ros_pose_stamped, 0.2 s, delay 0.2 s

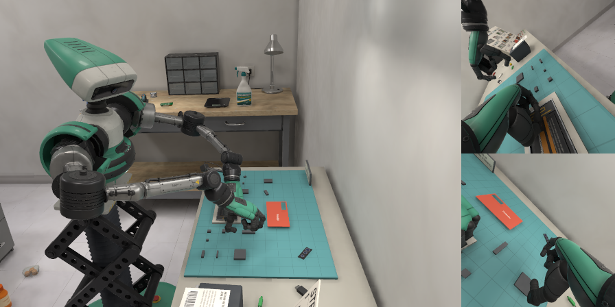R 540 -242 83, 0 0 -100, 98 18 0, 33, tips 15 14 109, 15 80 110, 6 44 74, -10 40 66, -22 39 59. L 474 -70 10, 0 -9 -100, -3 100 -9, 0, tips 17 -40 104, 20 -51 106, 6 -44 65, -10 -42 58, -22 -41 52. Base. Camera 583 -1165 752, -8 91 -40, 100 6 -4
right_pose: {position: {x: 0.5403, y: -0.2419, z: 0.0834}, orientation: {x: 0.639, y: 0.769, z: -0.001, w: 0.000}}
right_gripper: {position: 0.0329}
right_thumb: {thumb_x: 0.0152, thumb_y: 0.0141, thumb_z: 0.1088}
right_index: {index_x: 0.0152, index_y: 0.0803, index_z: 0.1102}
right_middle: {middle_x: 0.0062, middle_y: 0.0436, middle_z: 0.0739}
right_ring: {ring_x: -0.0098, ring_y: 0.0403, ring_z: 0.0662}
right_little: {little_x: -0.0217, little_y: 0.0392, little_z: 0.0594}
left_pose: {position: {x: 0.4736, y: -0.0700, z: 0.0102}, orientation: {x: -0.013, y: 0.999, z: -0.045, w: 0.001}}
left_gripper: {position: 0.0000}
left_thumb: {thumb_x: 0.0172, thumb_y: -0.0398, thumb_z: 0.1043}
left_index: {index_x: 0.0199, index_y: -0.0512, index_z: 0.1061}
left_middle: {middle_x: 0.0063, middle_y: -0.0444, middle_z: 0.0652}
left_ring: {ring_x: -0.0100, ring_y: -0.0421, ring_z: 0.0580}
left_little: {little_x: -0.0218, little_y: -0.0413, little_z: 0.0524}
base: {forward: 0.0000, left: 0.0000, turn_left: 0.000}

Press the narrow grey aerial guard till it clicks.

right_pose: {position: {x: 0.5415, y: -0.2419, z: 0.0827}, orientation: {x: 0.639, y: 0.769, z: -0.001, w: 0.000}}
right_gripper: {position: 0.0333}
right_thumb: {thumb_x: 0.0150, thumb_y: 0.0135, thumb_z: 0.1097}
right_index: {index_x: 0.0148, index_y: 0.0804, index_z: 0.1102}
right_middle: {middle_x: 0.0062, middle_y: 0.0436, middle_z: 0.0740}
right_ring: {ring_x: -0.0098, ring_y: 0.0403, ring_z: 0.0663}
right_little: {little_x: -0.0215, little_y: 0.0392, little_z: 0.0595}
left_pose: {position: {x: 0.4720, y: -0.0667, z: -0.0105}, orientation: {x: -0.012, y: 0.999, z: -0.040, w: -0.001}}
left_gripper: {position: 0.0005}
left_thumb: {thumb_x: 0.0181, thumb_y: -0.0449, thumb_z: 0.1023}
left_index: {index_x: 0.0205, index_y: -0.0453, index_z: 0.1040}
left_middle: {middle_x: 0.0063, middle_y: -0.0451, middle_z: 0.0630}
left_ring: {ring_x: -0.0100, ring_y: -0.0423, ring_z: 0.0568}
left_little: {little_x: -0.0217, little_y: -0.0418, little_z: 0.0511}
